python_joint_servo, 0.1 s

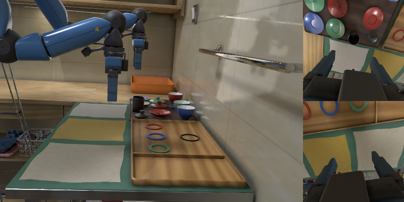R joints -7 8 104 0 -112 7, 475 -164 973, 0 0 -100, 0 -100 0, 94. L joints 6 27 87 0 -113 -6, 580 266 1026, 0 0 -100, 0 -100 0, 94. Torso joints 800. Base. Camera 486 -1080 1159, 12 97 -22, 99 -11 6
right.servo_j([-0.131, 0.148, 1.810, 0.000, -1.958, 0.131])
right.gripper.move(0.094)
left.servo_j([0.100, 0.469, 1.511, 0.000, -1.981, -0.100])
left.gripper.move(0.094)
torso.move(0.800)
base.move(0.000, 0.000, 0.000)

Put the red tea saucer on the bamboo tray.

right.servo_j([-0.132, 0.145, 1.814, 0.000, -1.959, 0.131])
left.servo_j([0.101, 0.466, 1.518, 0.000, -1.983, -0.101])
base.move(0.022, 0.002, -0.019)
